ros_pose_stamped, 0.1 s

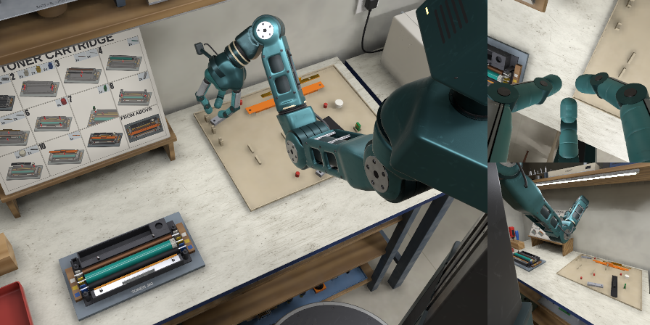R 550 -158 259, 14 18 -97, -64 -74 -22, 18, tips 0 -17 153, 15 9 153, -15 9 152. Base. Camera 36 581 1252, 30 -51 -80, -85 -53 3
pose: {position: {x: 0.5500, y: -0.1578, z: 0.2592}, orientation: {x: -0.931, y: 0.346, z: -0.033, w: 0.107}}
gripper: {position: 0.0181}
thumb: {thumb_x: 0.0000, thumb_y: -0.0173, thumb_z: 0.1527}
index: {index_x: 0.0148, index_y: 0.0085, index_z: 0.1528}
middle: {middle_x: -0.0153, middle_y: 0.0088, middle_z: 0.1521}
base: {forward: 0.0000, left: 0.0000, turn_left: 0.000}

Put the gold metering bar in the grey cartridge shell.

pose: {position: {x: 0.5622, y: -0.2180, z: 0.2611}, orientation: {x: -0.882, y: 0.457, z: -0.050, w: 0.106}}
gripper: {position: 0.0182}
thumb: {thumb_x: 0.0000, thumb_y: -0.0174, thumb_z: 0.1527}
index: {index_x: 0.0145, index_y: 0.0088, index_z: 0.1528}
middle: {middle_x: -0.0151, middle_y: 0.0093, middle_z: 0.1521}
base: {forward: 0.0001, left: 0.0000, turn_left: 0.000}
